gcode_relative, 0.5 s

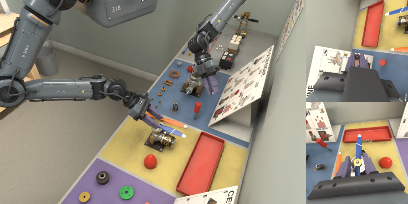R 336 -86 130, 68 41 -61, 51 -86 0, 39. L 413 153 207, 72 -25 -65, -69 -28 -67, 16. Base. Camera 759 -510 838, -52 48 -71, 67 74 2

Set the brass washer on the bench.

T1 G91 G1 X-0.3 Y-0.7 Z0.2 A0.0 B0.0 C0.0 S0.0
T2 G91 G1 X0.0 Y0.0 Z0.0 A0.0 B0.0 C0.0 S0.0
